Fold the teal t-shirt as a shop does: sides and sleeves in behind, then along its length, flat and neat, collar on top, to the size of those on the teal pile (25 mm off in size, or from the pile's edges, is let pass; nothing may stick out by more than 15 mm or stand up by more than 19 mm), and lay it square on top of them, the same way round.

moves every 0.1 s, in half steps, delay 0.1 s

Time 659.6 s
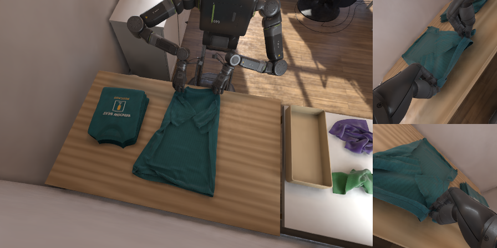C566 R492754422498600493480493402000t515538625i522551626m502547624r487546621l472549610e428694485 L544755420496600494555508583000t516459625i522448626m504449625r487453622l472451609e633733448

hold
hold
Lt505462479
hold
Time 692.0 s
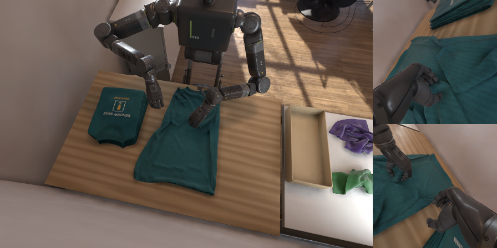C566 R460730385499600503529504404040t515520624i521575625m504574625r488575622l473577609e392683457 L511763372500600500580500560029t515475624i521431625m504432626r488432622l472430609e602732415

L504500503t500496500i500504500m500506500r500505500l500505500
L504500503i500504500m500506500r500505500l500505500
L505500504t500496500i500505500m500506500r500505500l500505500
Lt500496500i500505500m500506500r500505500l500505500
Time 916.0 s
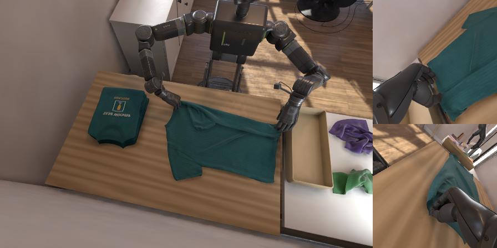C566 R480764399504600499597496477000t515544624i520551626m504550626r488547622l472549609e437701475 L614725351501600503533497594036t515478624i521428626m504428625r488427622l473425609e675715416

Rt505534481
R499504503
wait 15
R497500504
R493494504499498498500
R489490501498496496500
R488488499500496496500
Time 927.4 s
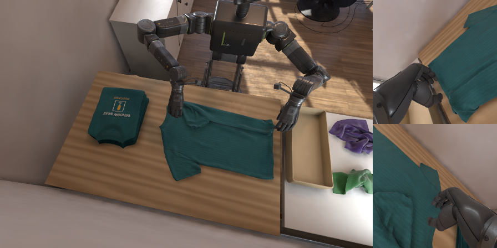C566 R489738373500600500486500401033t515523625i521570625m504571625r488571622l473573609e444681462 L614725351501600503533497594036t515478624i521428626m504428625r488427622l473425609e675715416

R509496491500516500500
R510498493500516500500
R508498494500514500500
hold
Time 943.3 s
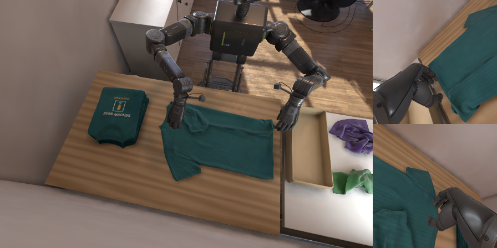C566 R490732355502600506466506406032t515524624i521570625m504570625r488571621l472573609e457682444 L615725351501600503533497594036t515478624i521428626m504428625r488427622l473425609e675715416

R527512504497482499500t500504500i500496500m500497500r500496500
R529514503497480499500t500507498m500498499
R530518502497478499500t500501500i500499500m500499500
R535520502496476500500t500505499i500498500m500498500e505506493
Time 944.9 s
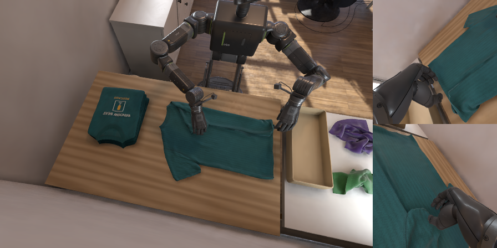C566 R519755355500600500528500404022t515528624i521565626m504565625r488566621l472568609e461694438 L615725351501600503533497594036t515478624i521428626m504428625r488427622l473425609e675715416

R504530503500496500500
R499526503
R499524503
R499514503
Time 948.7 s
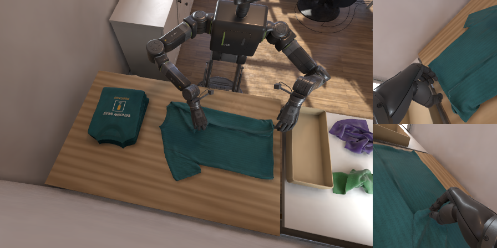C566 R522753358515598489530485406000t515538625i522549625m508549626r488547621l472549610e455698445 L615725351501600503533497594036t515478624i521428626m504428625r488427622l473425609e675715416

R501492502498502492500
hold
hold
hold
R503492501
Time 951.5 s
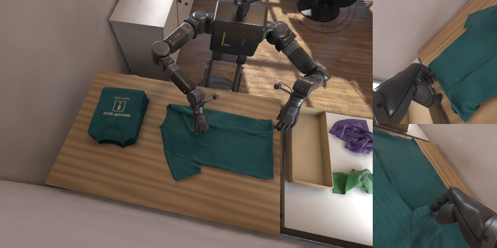C566 R521753354500600502529502404000t515538625i522549625m508549626r488547621l472549610e463693437 L615725351501600503533497594036t515478624i521428626m504428625r488427622l473425609e675715416

R483522507516504505500
R485520506515502503500
R488516504511502503500
R491512505508502502500
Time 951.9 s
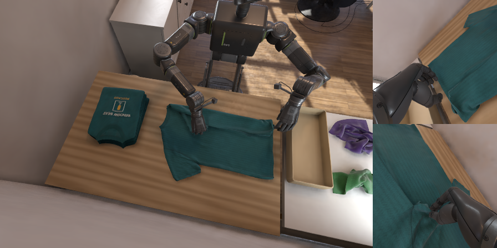C566 R517758355497599513526513404000t515538625i522549625m508549626r488547621l472549610e465695435 L615725351501600503533497594036t515478624i521428626m504428625r488427622l473425609e675715416

R496506505
hold
R498498501
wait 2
R499498503
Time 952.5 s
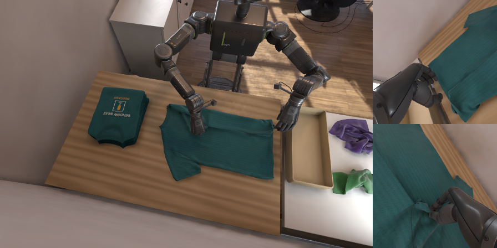C566 R516760356496599517525517405000t515538625i522549625m508549626r488547621l472549610e466695434 L615725351501600503533497594036t515478624i521428626m504428625r488427622l473425609e675715416

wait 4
R498498501t504538480i497479489m497489494
R499498498t503525488i498489494m497496496r499506501l499505500
R501496497t500502497i499508501m496510499r499514501l498516501
R501496497t500487500i500517500m497521502r499524502l499524501e508496494
R498496496t500483500i500517500m498518500r500517500l501517500e508494494
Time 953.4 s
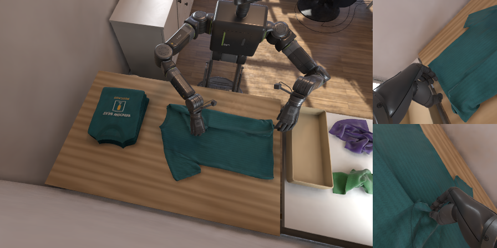C566 R516760355496599517525517405000t515540624i521553626m506552625r487553622l471555610e467695434 L615725351501600503533497594036t515478624i521428626m504428625r488427622l473425609e675715416

R498496496t500484501i500514499m499512500r501509499l502507499
R498496496t500494500i500506499m500503499l501502499
R499494498i500501500
R499486498
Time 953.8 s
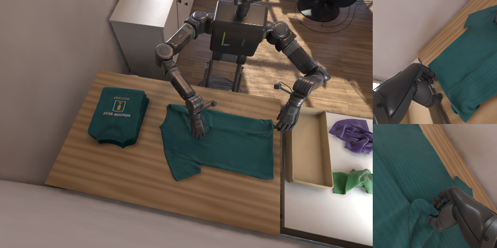C566 R516760354496599517525517405031t515524624i521570625m504570625r487569622l472571610e468694433 L615725351501600503533497594036t515478624i521428626m504428625r488427622l473425609e675715416

R497474499497502499500
R496466500496504500500
R493464499496504500500
R492462498496504497500
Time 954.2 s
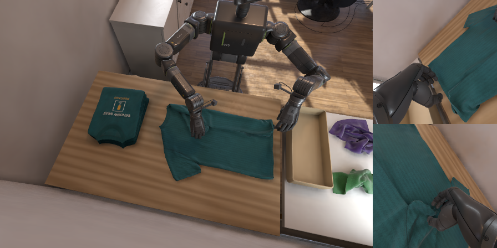C566 R515755353496599515523515404031t515524624i521569625m504570625r487569622l472572610e467692434 L615725351501600503533497594036t515478624i521428626m504428625r488427622l473425609e675715416

R489460497496504497500
R485460497496504500500
R479458495496504500500
R474458493495504498500
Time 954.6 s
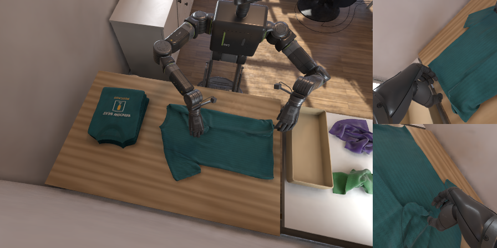C566 R513748352497599512521513403031t515524624i521569625m504570625r487569622l472572610e466690435 L615725351501600503533497594036t515478624i521428626m504428625r488427622l473425609e675715416

R469458494495504498500e491482509
R467462493495502498500e491482509
R464462492495502498500
R460468492496504500500
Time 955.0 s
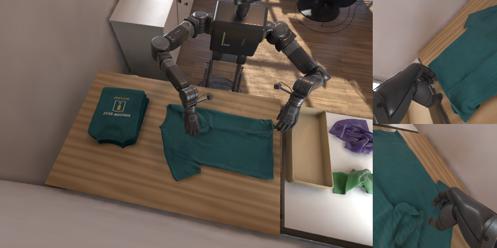C566 R507739350499600508519509402031t515524624i521569625m504570625r487569622l472572610e463686438 L615725351501600503533497594036t515478624i521428626m504428625r488427622l473425609e675715416

R461468491496504500500
R462472493496502500500
R463478495497502499500
R465482494497502499500
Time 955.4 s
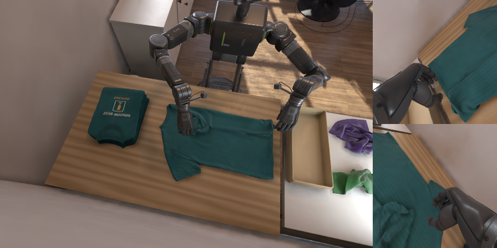C566 R498732347499600505516505401031t515524624i521569625m504570625r487569622l472572610e461685440 L615725351501600503533497594036t515478624i521428626m504428625r488427622l473425609e675715416

R472486494497502499500
R483490498
hold
hold
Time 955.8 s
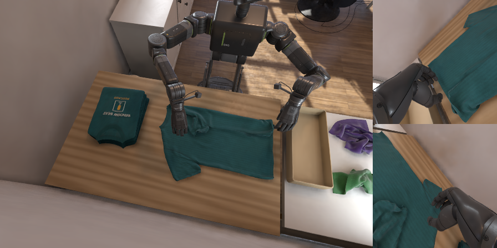C566 R493730346500600504515504401031t515524624i521569625m504570625r487569622l472572610e460685441 L615725351501600503533497594036t515478624i521428626m504428625r488427622l473425609e675715416

hold
R496500514498502501500t500498500i500503500m500502500r500503500l500502500 L499504507t500498500i500502500m500501500r500502500l500502500
R493502524 L497508511498498501500t500494499i500504499m500502499
R489502531497504499500i500502500 L496512514t500498500i500502500m500501500
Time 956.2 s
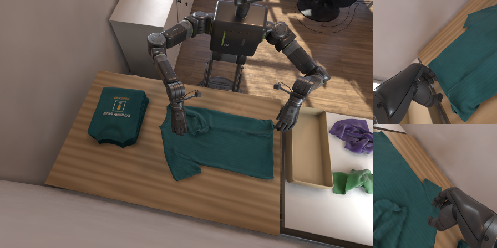C566 R493730347499600503514503401033t515523624i521571626m504571625r487571622l472573610e459685442 L615726352501600503533497594034t515477624i521429626m504429625r488428622l473426609e675715416

R487502532497504499500 L495512516t500501500
R486504534497504499500 L495516516498498501500
R487506539497506499500e474496532 L495516516i500499500
R486508541497506499500 L495518516498498501500
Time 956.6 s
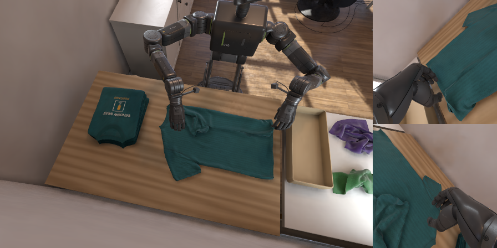C566 R490732354500600501511501401035t515522624i521572626m504572625r487572622l472574610e453685448 L613730355500600501531498595033t515477624i521430626m504429625r488429622l473427609e677717418

R486508541498506501500 L494520519498498501500
R485512544500506500500 L495522521497498499500
R486514546497508499500 L494524519497496499500
R487516548497508499500 L492524520498496501500
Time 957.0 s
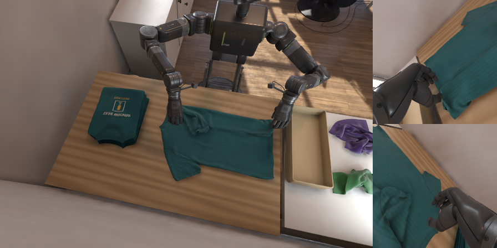C566 R487734363500600500506500400035t515522624i521572626m504572625r487572622l472574610e448685456 L612734358500600500530500595033t515477624i521429625m504429625r488429622l473427609e679719421

R488516549497506499500 L493526522496498502500
R489516549497506499500 L493526522496498502500
R491518548498508501500 L493528522
R491520548498508501500 L492528520498498501500
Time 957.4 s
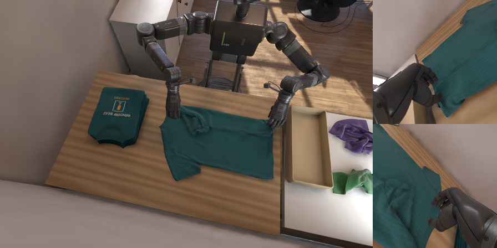C566 R485738373500600497501497400035t515522624i521572626m504572625r487572622l472574610e442688465 L611741362499600498528502596033t515477624i521429625m504429625r488429622l473427609e681722424

R493522547497508499500e484504538 L492528520497496499500
R493522547497508499500 L492528523496496502500
R496522548497508499500 L492526523496498502500
R498526551498508501500 L492528523498498501500
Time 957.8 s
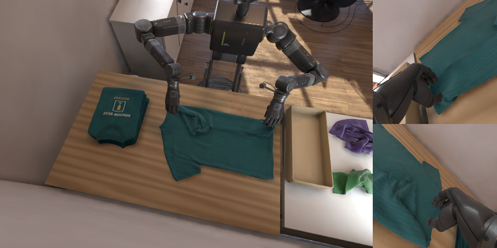C566 R483743383500600495495495400035t515522624i521572626m504572625r487572622l472574610e438689473 L609747367499600496526505597033t515477624i521429625m504429625r488429622l473427609e682725427

R498526551498508501500 L491528521497496499500
R500526547497508499500 L491526518
R501528545497508499500 L495526516498498501500
R501528536498508501500 L497524511
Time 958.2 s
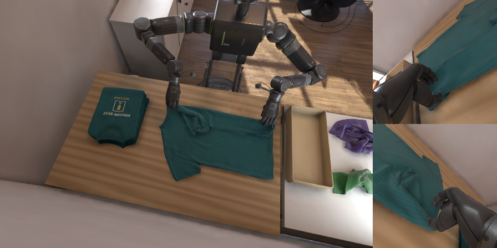C566 R483749393500600493489493401035t515522624i521572626m504572625r487572622l472574610e436693481 L607753370499600494524506597033t515477624i521429625m504429625r488429622l473427609e683727429

R501528527498508501500 L499524507498498501500
R501530515 L499524503
R501532506498502501500 L501524502
R501530502 L500522500
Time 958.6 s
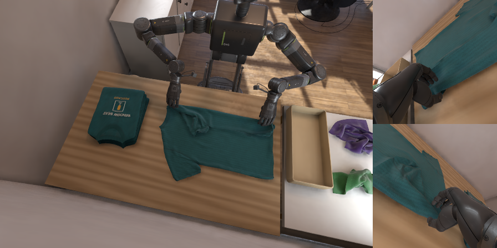C566 R483756398499600492484492402035t515522624i521572626m504572625r487572622l472574610e435696485 L607759371498600493523507597033t515477624i521429625m504429625r488429622l473427609e683730431

R501530502 L503520501
R500528500 L501516502
R501524502 L501514502
R501512502 L501508502e502498499
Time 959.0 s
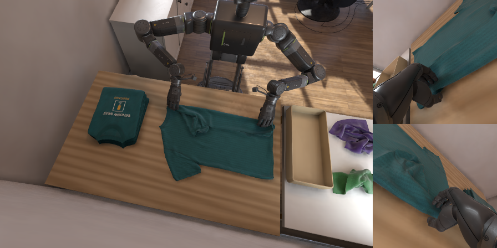C566 R483763398498600491484491402035t515522624i521572626m504572625r487572622l472574610e435698484 L607763371498600493523507597033t515477624i521429625m504429625r488429622l473427609e684731433

Re500496496 Le504494498
R501500502
L500500500m501500500
hold
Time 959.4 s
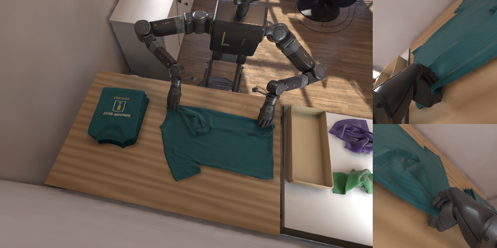C566 R483764398498600491484491402035t515522624i521572626m504572625r487572622l472574610e435698483 L607764371498600493523507597033t515477624i521429625m504429625r488429622l473427609e684731432

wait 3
Rt500502500i500497500m500497500r500497500l500498500 L500500500t500498500i500503500m500502500r500503500l500503500
Rt500504500i500494500m500495500r500495500l500495500 L499500498t500496500i500505500m500504500r500505500l500505500
Rm500495500r500495500 L500500496i500505500m500504500r500505500l500505500
R501502502t500504500i500494500m500495500r500495500l501495500 Lt500496500i500506500m500504500r500505500l500505500
Rt500503500i500494500m500495500r500495500l501494500 L499502498t500497500i500506500m500504500r500505500l500505500
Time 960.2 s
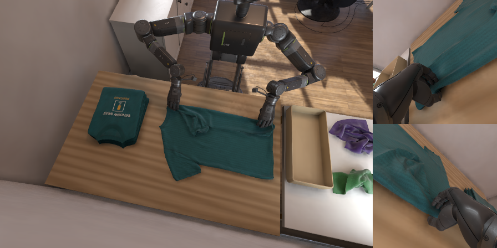C566 R483764398498600491484491402028t515525624i521568626m504568625r487568622l472570610e435698483 L607764371498600493523507597027t515474624i521433626m504432625r488433622l473431609e684731432

R500500504t500503500i500494500m500495500r500494500l500494500 L499502498t500497500i500506499m500504500r500505500l500505500
Rt500503501i500494500m500495500r500494500l500494500 L499502498t500497500i500507499m500504500r500505500l500505500
R501500502t500503501i500494500m500495500r500494500l500494500 Lt500496500m500504500r500505500l500505500
R501500502t500504500i500493500m500495500r500494500l500494500 L499502498t500496500i500505500m500504500r500505500l500504500
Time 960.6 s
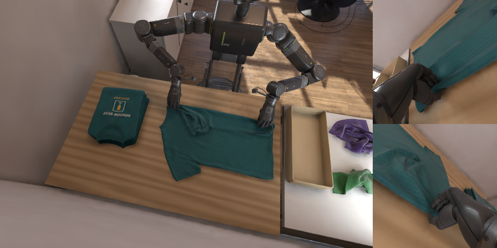C566 R483764398498600491484491402018t515529624i521562626m504562625r487561622l472563610e435698483 L606764370498600493523508597019t515471624i521438625m504437625r488439622l473437609e683731432

Rt500506500i500493500m500494500r500494500l500494500 L501502497t500496500i500505500m500504500r500505500l500505500
R502500504t500507499i500492499m500494499r500494500l500494499 Lt500496500i500505500m500504500r500506500l500505500
Ri500492499m500494500r500494500l500494499 L500502500t500495500i500506500m500504500r500506500l500505500
Rt500506500i500492498m500494500r500494500l500494500 L499502498t500494500i499507500m500504500r500506500l500505500
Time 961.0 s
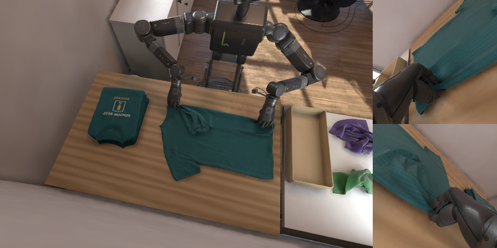C566 R483764398498600491484491402006t515534625i521555626m504556626r487554622l472555610e435698483 L606764369498600493523508597011t515468625i522442626m504441625r488445622l473443609e683731431

Rm500494500r500495499 L501502497t500493500i499507499m500505500r500506499l500505500
R500502504t500503499m500493499 L501504497t500494499i500508498m500505500l500505500
Rt500512497i499493498m500496498 L499504498t500496499i500507498m500505500
Rt502526490i498486494m501492495 Li500504499m500506500r500501500
